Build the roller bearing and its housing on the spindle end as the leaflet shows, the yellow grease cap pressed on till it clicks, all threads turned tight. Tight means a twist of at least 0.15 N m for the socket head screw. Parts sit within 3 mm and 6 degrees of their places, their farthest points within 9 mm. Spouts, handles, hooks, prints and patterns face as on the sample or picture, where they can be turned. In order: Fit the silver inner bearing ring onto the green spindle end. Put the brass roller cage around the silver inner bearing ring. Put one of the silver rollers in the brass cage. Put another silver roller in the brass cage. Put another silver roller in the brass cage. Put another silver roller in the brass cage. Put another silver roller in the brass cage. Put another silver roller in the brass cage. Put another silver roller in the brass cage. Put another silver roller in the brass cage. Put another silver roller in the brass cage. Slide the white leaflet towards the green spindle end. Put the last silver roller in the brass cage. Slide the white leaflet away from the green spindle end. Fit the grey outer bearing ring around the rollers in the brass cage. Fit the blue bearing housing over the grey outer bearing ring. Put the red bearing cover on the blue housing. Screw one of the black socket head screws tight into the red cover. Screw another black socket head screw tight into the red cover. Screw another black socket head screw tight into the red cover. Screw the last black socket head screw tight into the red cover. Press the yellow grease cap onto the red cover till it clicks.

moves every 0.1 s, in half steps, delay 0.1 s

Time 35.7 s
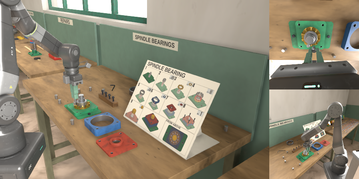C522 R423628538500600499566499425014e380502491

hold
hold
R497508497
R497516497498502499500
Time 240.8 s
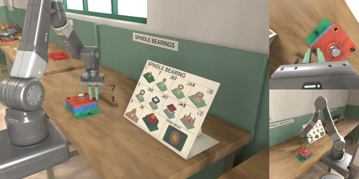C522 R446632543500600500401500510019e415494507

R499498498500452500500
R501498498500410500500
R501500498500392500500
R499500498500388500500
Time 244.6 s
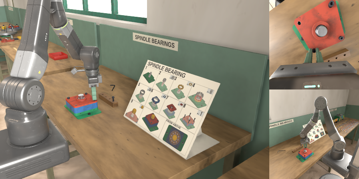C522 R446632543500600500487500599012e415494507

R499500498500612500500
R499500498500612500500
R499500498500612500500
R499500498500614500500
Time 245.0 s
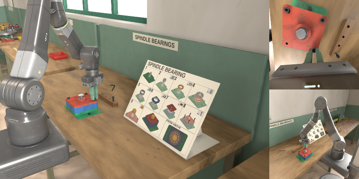C522 R446632543500600500559500581012e415494507

R499500498500614500500
R499500498500612500500
R499500498500612500500
R499500498500612500500
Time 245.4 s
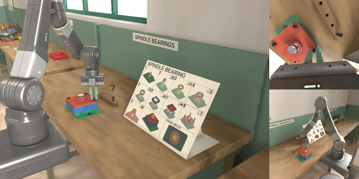C522 R446632543500600500600500497012e415494507

R499500498500612500500
R501500498500612500500
R501500498500612500500
R501500498499614498500
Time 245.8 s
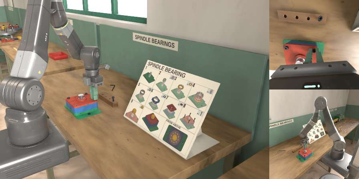C522 R446632543499600500563500422012e415494507

R501500498499614498500
R501500498500612500500
R501500498500612500500
R501500498500612500500
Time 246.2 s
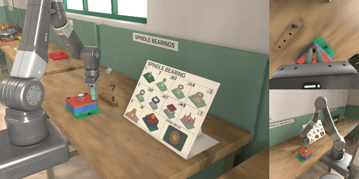C522 R446632543499600500481500402012e415494507

R501500498500612500500
R501500498500612500500
R501500498499612498500
R501500498499612498500
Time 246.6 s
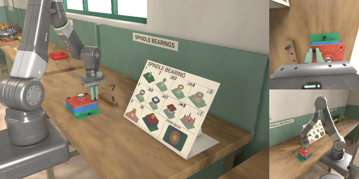C522 R446632543499600500413500450012e415494507

R501500498500604500510
R501500498500566500507
hold
hold
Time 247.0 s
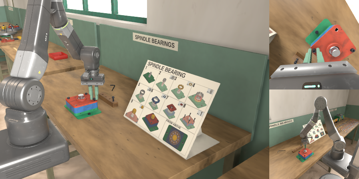C522 R446632543500600500400500509022e415494507

R499500498500492500500
R498498499500452500500
R499498498500410500500
R499498498500390500500
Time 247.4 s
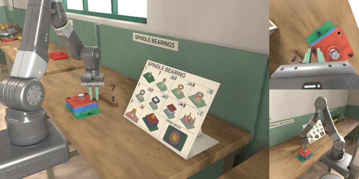C522 R446632543500600500401500484019e415494508

R499500498500388500500
R499500498500388500500
R499500498500388500500
R499498498501388502500
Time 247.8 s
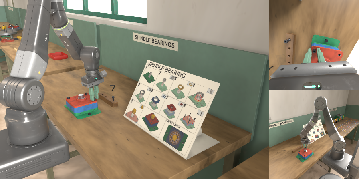C522 R446632543500600500448500415019e415494508

R499498498501386502500
R499498498500386500500
R499500498500388500500
R499500498500388500500
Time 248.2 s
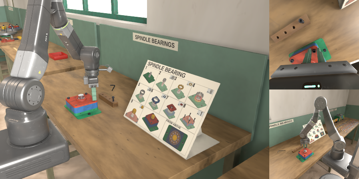C522 R446632543500600500531500405019e415494508

R501498498500388500500
R499498498500388500500
R499498498500388500500
R499500498500386500500
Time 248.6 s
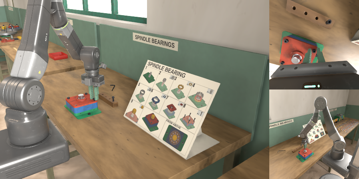C522 R446632543500600500588500452019e415494508

R499500498500386500500
R499498498500388500500
R501498498500388500500
R501500498500388500500
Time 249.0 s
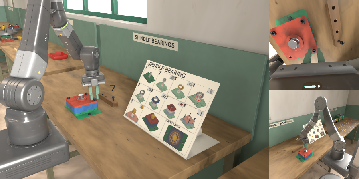C522 R446632543500600500593500536019e415494508

R499500498500388500500
R499498498500388500500
R499498498500388500500
R499498498500386500500
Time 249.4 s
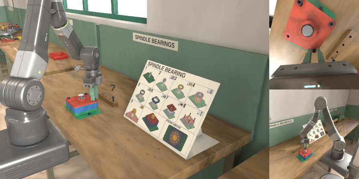C522 R446632543500600500524500597019e415494508

R499500498500386500500
R499500498501388502500
R499498498501396502481
R499498498500436500500
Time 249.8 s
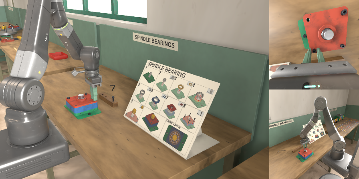C522 R446632543500600500442500581019e415494508

R499498498500478500500
hold
hold
hold
R499500498500548500500
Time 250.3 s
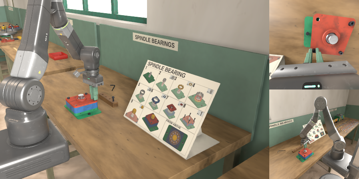C522 R446632543500600500428500569012e415494508

R499500498500594500500
R499500498500610500500
R499500498499612498500
R499500498499612498500
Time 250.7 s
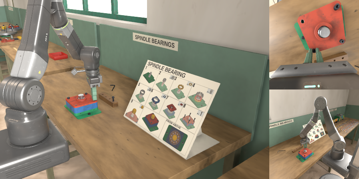C522 R446632543500600500476500597012e415494508

R499500498500610500500
R499500498500610500500
R499500498500612500500
R499500498500612500500
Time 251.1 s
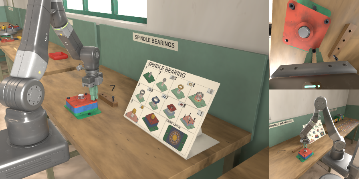C522 R446632543500600500548500588012e415494508

R499500498500612500500
R499500498500610500500
R499500498500610500500
R499500498500612500500
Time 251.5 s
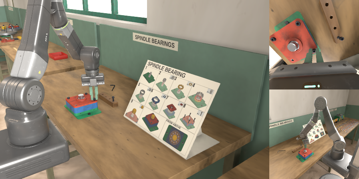C522 R446632543500600500599500511012e415494508

R499500498500612500500
R499500498500612500500
R501500498500612500500
R501500498500610500500
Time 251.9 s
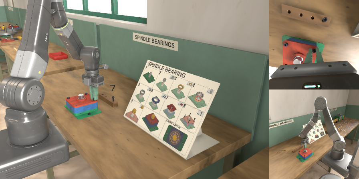C522 R446632543500600500580500440012e415494508

R501500498499610498500
R501500498499612498500
R501500498500612500500
R501500498500610500500
